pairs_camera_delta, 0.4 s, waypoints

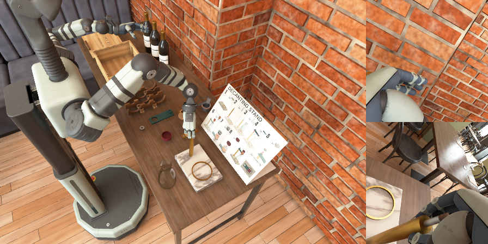R 38 53 1104, 1 62 78, -7 78 -62, 14, tips 13 25 105, 20 53 105, 5 49 105, -9 36 47. L -217 -462 1253, 81 55 -20, -57 65 -50, 81, tips 13 10 103, 18 -89 104, 3 -89 105, -11 -90 102. Base. Camera 1112, 1 -63 -78

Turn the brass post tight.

R: position x=+0 y=-2 z=+2 rotation rx=+0.7 ry=+32.2 rz=+40.7 grip=-14 thumb thumb_x=+2 thumb_y=+13 thumb_z=-4 index index_x=-1 index_y=-7 index_z=-2 middle middle_x=+0 middle_y=-4 middle_z=-3 ring ring_x=+0 ring_y=+0 ring_z=+0 | L: position x=+0 y=+1 z=-1 rotation rx=+0.1 ry=+0.1 rz=+0.0 | base forward=+0 left=+0 turn_left=+0.0
